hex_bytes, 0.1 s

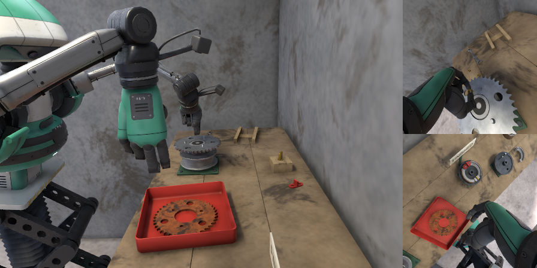R -91 190 486, -6 76 64, 6 64 -76, 39, tips 16 19 124, 24 74 125, 6 73 125, -10 40 66, -22 39 60. L -36 318 945, 0 100 0, -2 0 -100, 2, tips 17 -34 106, 19 -58 108, 6 -44 64, -10 -42 58, -22 -41 52. Base. Camera 1249, -2 32 95, 100 7 0

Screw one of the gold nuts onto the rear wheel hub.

8008008008008008009818008008008008008008008008008008008008008008007DB8F180280080A5DCFFF800800800800800800800800800800800800800800800800800800
